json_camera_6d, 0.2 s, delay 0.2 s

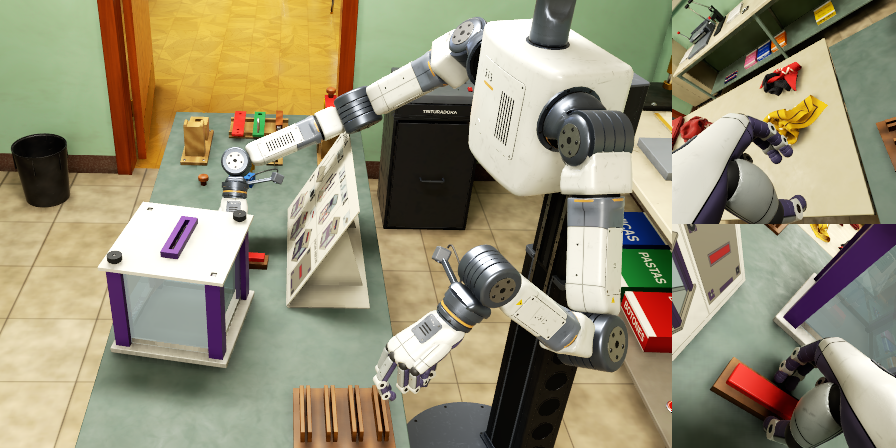R -236 72 1892, -4 84 55, -2 55 -84, 37, tips 15 21 124, 24 73 125, 6 73 125, -10 41 66, -21 39 59. L 109 248 1193, -5 84 55, 92 -17 35, 44, tips 15 -17 124, 23 -76 125, 6 -76 125, -10 -40 66, -21 -39 59. Base. Camera 1134, 5 -84 -54
{"right": {"position": [-0.236, 0.072, 1.892], "rotation": [0.999, 0.047, 0.006, -0.021, 0.547, -0.837], "gripper": 0.037, "thumb": [0.015, 0.021, 0.124], "index": [0.024, 0.073, 0.125], "middle": [0.006, 0.073, 0.125], "ring": [-0.010, 0.041, 0.066], "little": [-0.021, 0.039, 0.059]}, "left": {"position": [0.109, 0.248, 1.193], "rotation": [-0.384, -0.522, 0.762, 0.922, -0.173, 0.346], "gripper": 0.044, "thumb": [0.015, -0.017, 0.124], "index": [0.023, -0.076, 0.125], "middle": [0.006, -0.076, 0.125], "ring": [-0.010, -0.040, 0.066], "little": [-0.021, -0.039, 0.059]}, "base": [0.000, 0.000, 0.000]}

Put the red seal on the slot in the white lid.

{"right": {"position": [-0.236, 0.073, 1.892], "rotation": [0.999, 0.048, 0.006, -0.021, 0.547, -0.837], "gripper": 0.027, "thumb": [0.015, 0.027, 0.124], "index": [0.024, 0.068, 0.125], "middle": [0.006, 0.069, 0.125], "ring": [-0.010, 0.041, 0.065], "little": [-0.021, 0.039, 0.059]}, "left": {"position": [0.109, 0.248, 1.193], "rotation": [-0.385, -0.523, 0.760, 0.921, -0.174, 0.347], "gripper": 0.044, "thumb": [0.015, -0.018, 0.124], "index": [0.023, -0.076, 0.125], "middle": [0.006, -0.077, 0.125], "ring": [-0.010, -0.041, 0.066], "little": [-0.021, -0.039, 0.059]}, "base": [0.000, 0.000, 0.000]}
